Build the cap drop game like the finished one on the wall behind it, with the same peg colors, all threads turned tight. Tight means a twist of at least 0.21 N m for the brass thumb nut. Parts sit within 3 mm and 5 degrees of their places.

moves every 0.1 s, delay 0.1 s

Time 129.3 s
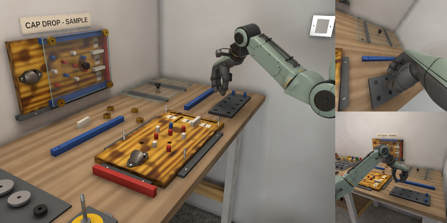C523 R552590525500600499472501596023t519535648i530577650m508577650r486548580e610564430

R527500547
R527500546
R528499546500500500500
R527500546
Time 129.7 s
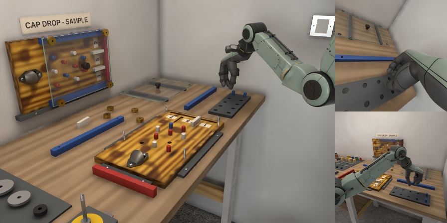C523 R564590546500600499471501596023t519535648i530577650m508577650r486548580e609562442

R526501544501499500500
R522505536
R514510524
R507512513
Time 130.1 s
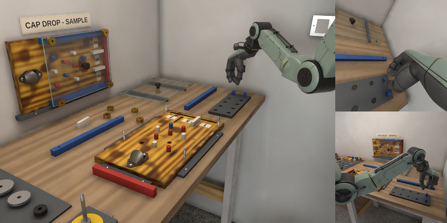C523 R575592564500600499470501595023t519535648i530577650m508577650r486548580e610557455

R502507505
hold
hold
hold
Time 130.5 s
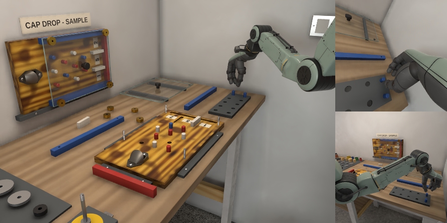C523 R576594566500600500470500595023t519535648i530577650m508577650r486548580e611556457

R498508499
R496517499
R496520499
R498518500
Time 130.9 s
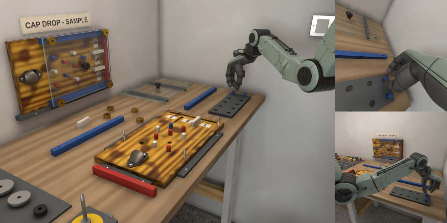C523 R575599566500600500470500595023t519535648i530577650m508577650r486548580e611556457

R500514500
R500509500m500498500
R500504500t500503500i500496500m500495500
R500502499
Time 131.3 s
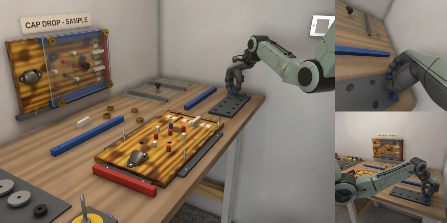C523 R575604566500600500470500595022t519535648i530577650m508576650r486548580e611557456

Rt500503500i500496500m500495500
R500500500t500503500i500496500m500495500
Rt500503500i500496500m500495500
Rt500503500i500496500m500495500
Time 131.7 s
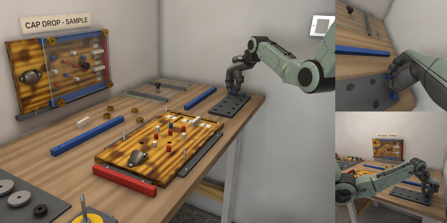C523 R575605566500600500470500595012t519539648i530571650m508570650r486548580e611557456

Rt500503500i500496500m500495500
Rt500503500i500496500m500495500
R500498500t500499500m500499500
R500489499t500503499i500499499m500499499
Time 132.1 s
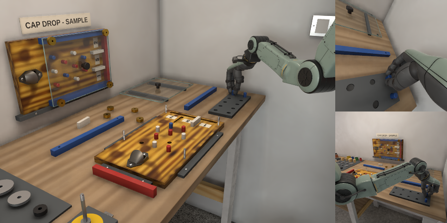C523 R575605566500600500470500595006t519541649i531567650m508564650r486548580e611557456

R498478498t501508498i499498499m500497498r500500497
R493469490500499500500t501511497i499497499r500500496
R487466481500498500500t501507498i499497499
R480474469499497500500t500507498i499495498m500496498r500500497
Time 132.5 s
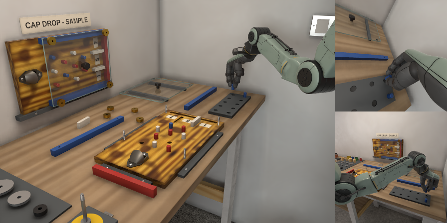C523 R573594563500600500469499595004t520543648i531568650m508564650r486549576e610557455

R475484460499495500500t500507498i499494498r500500497
R472494456499494500500t501509498i499494498m499495498r500500497
R471499455499495500500t501510497i499494498r500501497
R471500455499495500500r500501497
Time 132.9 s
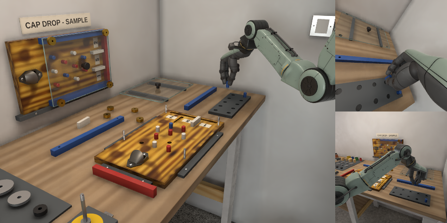C523 R562588545500600500462500593003t520543648i531567650m508563649r486549573e609560446

R471501454499495500500i499493498m500497499r500501497
R471501455499495500500m501499500r500501497
R470501455499495500500i498491497
R471500455499494500500
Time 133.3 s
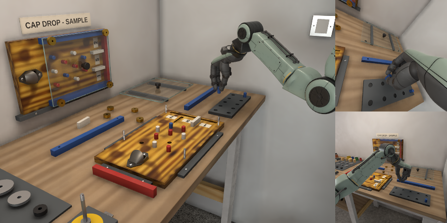C523 R549588525500600500456500590000t520545647i532568650m508560648r486550569e609564435

R471500455499494501500r500502499
R471500455499495501500
R471501455499495500500
R471500455499495500500
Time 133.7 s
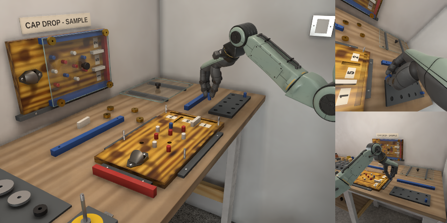C523 R537588505500600500449500586000t520545647i532568650m508560648r486552568e610565426

R471500455499495500500
R471500455499495501500
R471500456499494501500
R471500456499494500500
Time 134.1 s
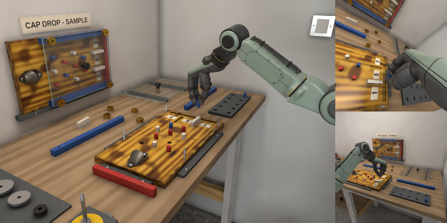C523 R524588485500600500442500582000t520545647i532568650m508560648r486552568e611566421

R471500455499495500500i497490497m500501501
R471500455499495501500
R471501456499495501500
R471502456499495500500
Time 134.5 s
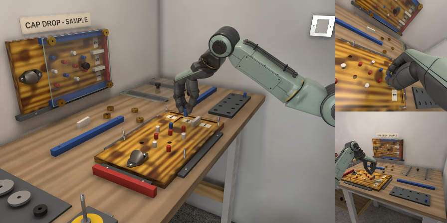C523 R511588465500600499436500577000t520545648i531568651m508561649r486552568e608566419

R472505457499495500500
R477515465499496500500
R484523475499497501500
R492525488
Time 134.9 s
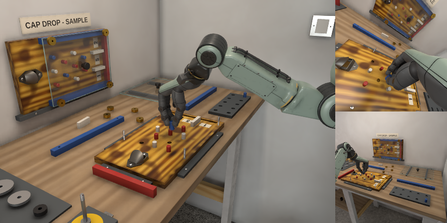C523 R500593448501600499431501573000t520545648i531568651m508561649r486552568e604565417

R498521497
R501512500
hold
hold
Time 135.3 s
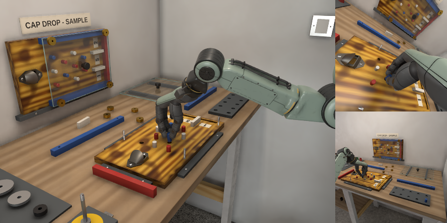C523 R499600446500600499431501572000t520545648i531568651m508561649r486552568e605565416

hold
R502501500501500505500
R503503500501500510500
R503506500500500508500
R502508500
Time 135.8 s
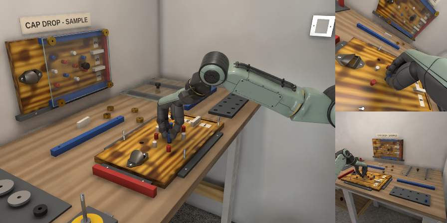C523 R499601446493600499431495572000t520545648i531568651m508561649r486552568e610566415

R500506500
hold
hold
hold
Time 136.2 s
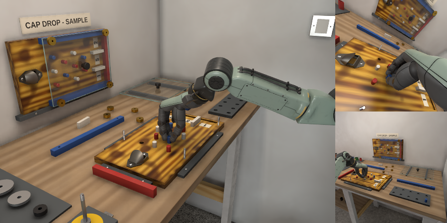C523 R499603446490599499431494572001t520545648i531568651m508561649r486552568e612566415

hold
hold
R500502500t500504499i499495498
R500503500t499500500i500499500
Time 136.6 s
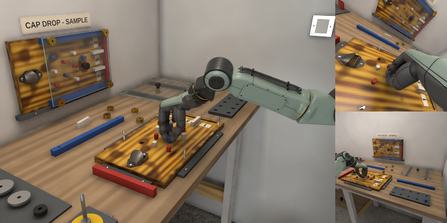C523 R499603446490599499431494572001t520545648i531568651m508561649r486552568e612566415

R500503500t500499500i500501500m500501500
hold
R500500500t501500499i499501499m500502500
Rt501499500m500503501
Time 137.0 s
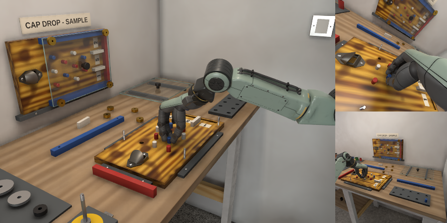C523 R499604446490599499431494572004t519543648i531570651m508561649r486552568e613566415

Rt501495500i499505500m500507501r500500501
R500496500t500489501i500509500m500516501r500498505
R500486500t500491501m500517500r500499506
R503476504t499495501i500503500m500509500r500499506
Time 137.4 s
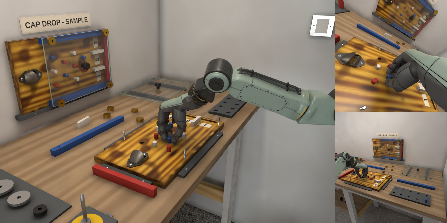C523 R499603446490599499431494572015t520538648i531575651m508569650r486552569e612566415

R510471513t499500500i500499499m500501500r500499506
R518473522500500499500t500502500r500498505
R525483531r500498504
R529492538500499499500
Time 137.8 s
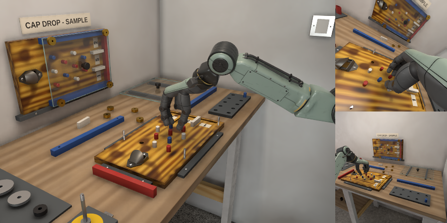C523 R504592451490600499431494572025t519534649i531577650m508578650r486549577e612566416

R531497540500499499500
R532499541
R532501540501500498500
R531500540
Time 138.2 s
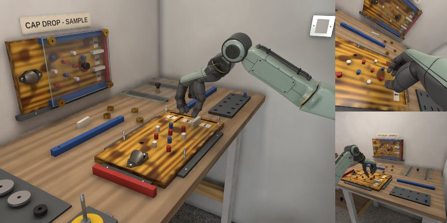C523 R517590469491600498430495571023t519535649i531577650m508577650r486548579e618566415

R531500540501499498500
R532500540
R532500540
R532500540500500498500
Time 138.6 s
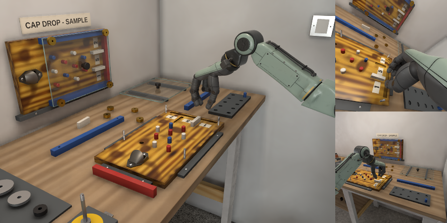C523 R531590487493600499429496570023t519535649i531577650m508577650r486548579e619566416

R531500540
R530500540501500498500
R531500541
R532500540501499499500
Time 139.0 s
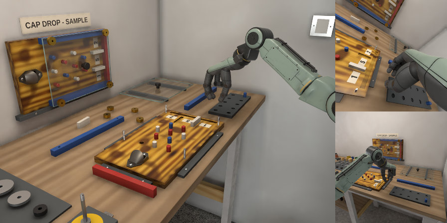C523 R545590504495600499429497570023t519535649i531577650m508577650r486548579e617566421

R532500540
R532500540500500498500
R531500540
R531500540501500498500
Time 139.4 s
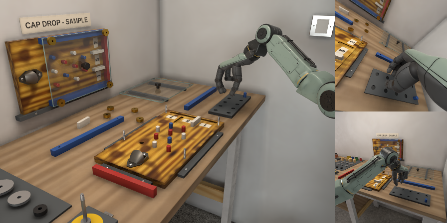C523 R559590522496600499428498569023t519535649i531577650m508577650r486548579e615565431

R531499540501499498500
R531499540
R532500540501500499500
R531500539501500499500
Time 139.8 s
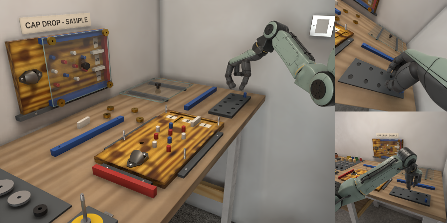C523 R573590540498600499427499568023t519535649i531577650m508577650r486548579e616562444

R529501537501500498500
R524504531
R517510521
R510512512
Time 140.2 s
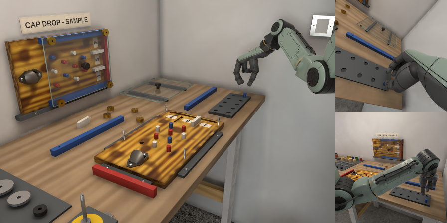C523 R585591556499600499427500568023t519535649i531577650m508577650r486548579e618557457

R503507504
R500502500
hold
R500500500500499500500
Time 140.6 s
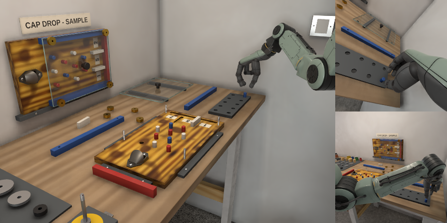C523 R588594559500600500427500568023t519535649i531577650m508577650r486548579e619556459

hold
hold
R498508498
R496517497
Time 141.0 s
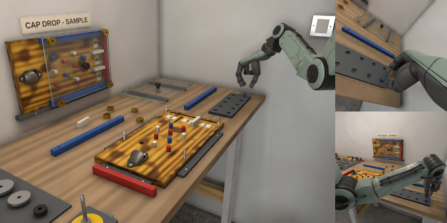C523 R588594559500600500426500567023t519535649i531577650m508577650r486548579e619556459

R497520498
R499518500
R500514500
R500509499t500501500i500499500m500498500
